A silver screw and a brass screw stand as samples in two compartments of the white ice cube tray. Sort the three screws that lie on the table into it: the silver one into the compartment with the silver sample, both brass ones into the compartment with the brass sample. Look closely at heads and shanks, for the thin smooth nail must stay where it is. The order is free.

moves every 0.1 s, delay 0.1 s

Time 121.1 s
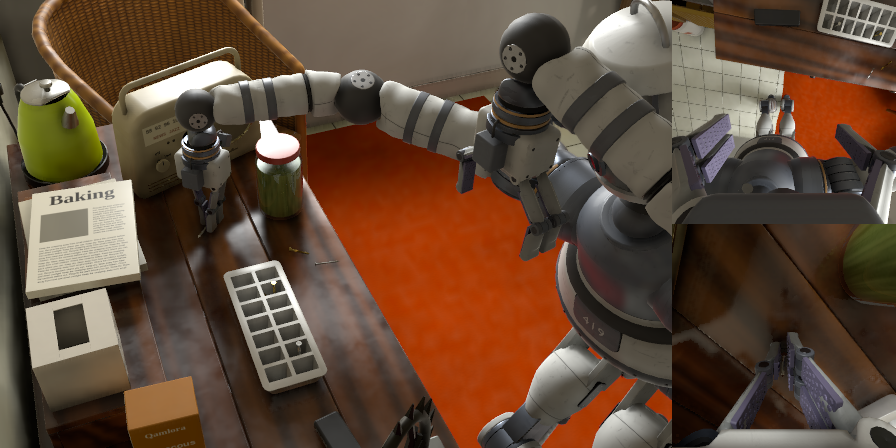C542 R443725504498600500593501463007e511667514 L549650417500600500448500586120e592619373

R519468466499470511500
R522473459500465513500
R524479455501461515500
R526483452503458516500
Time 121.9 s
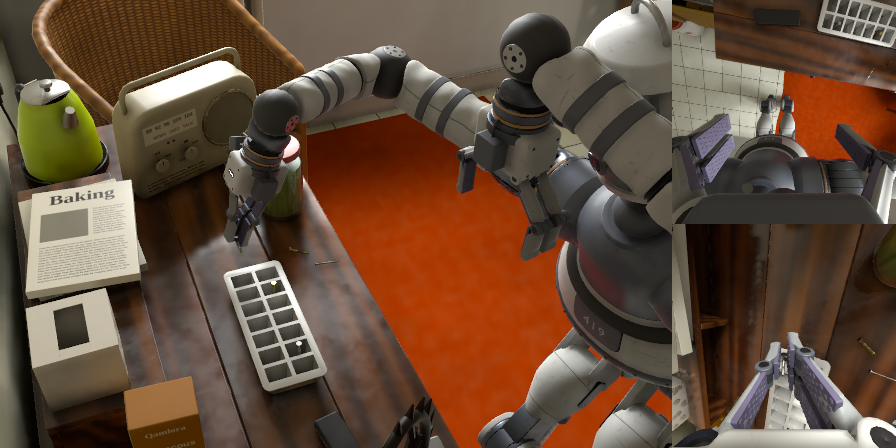C542 R460708473465593490578535552007e522666530 L549650417500600500448500586120e592619373

R529496447515458521500e493496491
R529498447517460521500
R528500447519462522500
R527502448520464522500
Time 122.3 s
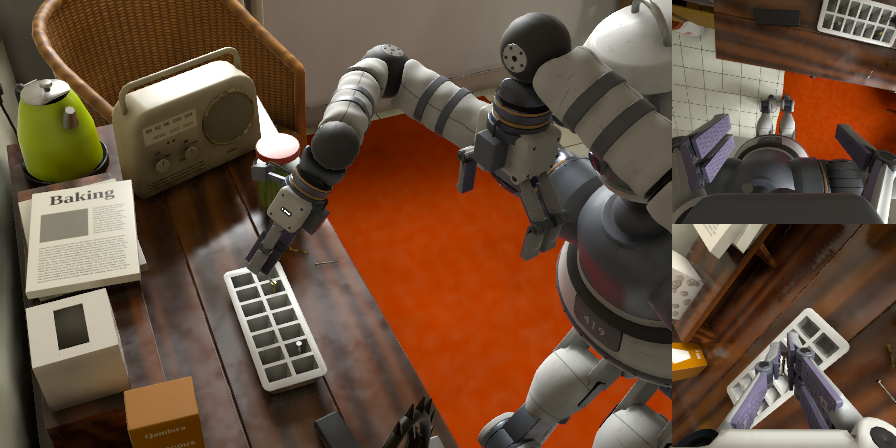C542 R472706453447583483527535590007e520664527 L549650417500600500448500586120e592619373

R526505451520467522500
R523507457518472519500
R517508469514480514500e486493470
R510507482508488509500e492498480
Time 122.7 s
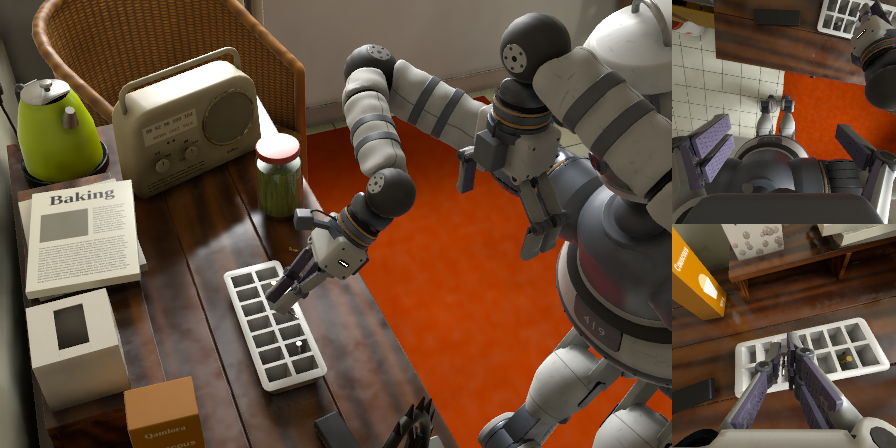C542 R482707434433571478478510597007e513657513 L549650417500600500448500586120e592619373

R504504492503494504500e497500492
Re500499498
hold
hold
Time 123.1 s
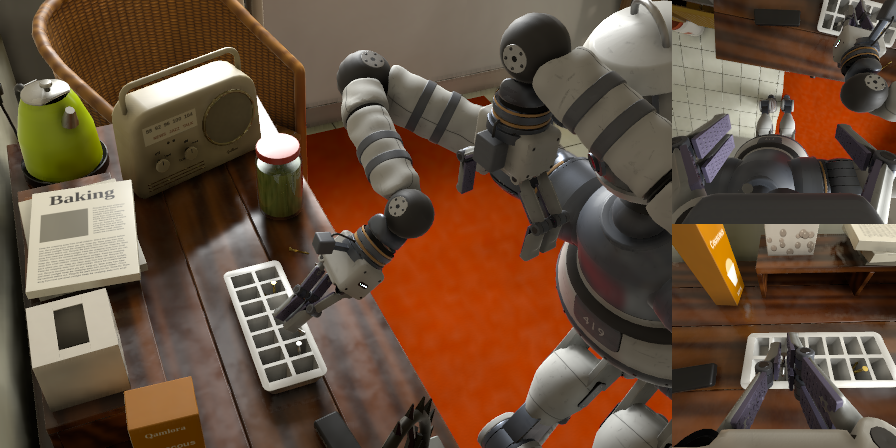C542 R485709429430566475467500594007e511656508 L549650417500600500448500586120e592619373

R500501500
hold
R500502500
R499503501501500500500
R499506502
